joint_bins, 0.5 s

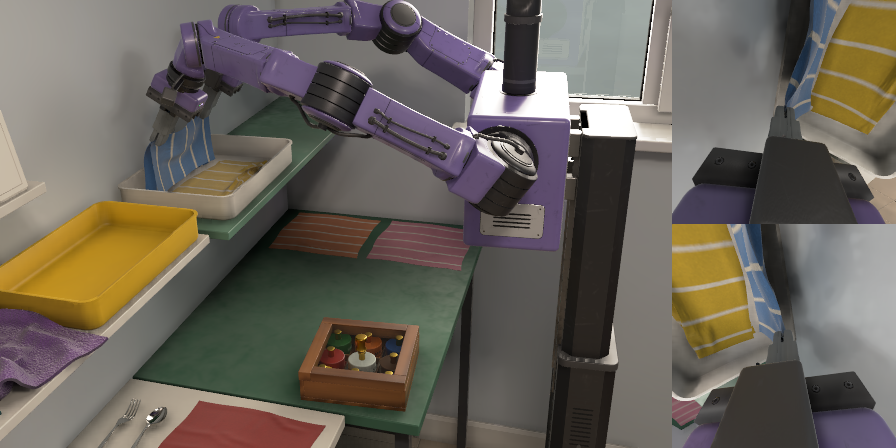R joints 125 0 55 48 -39 -83 -22, 700 -44 1258, 50 -3 -87, 86 -5 50, 2. L joints 123 18 62 57 -48 -81 -35, 713 140 1259, 51 -3 -86, -86 5 -51, 2. Torso joints 837. Base. Camera 25 1445 1709, 23 -88 -41, -97 -24 -3

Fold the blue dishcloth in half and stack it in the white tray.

145 142 120 179 118 148 148 0 137 150 124 176 111 139 150 0 128 128 128 128
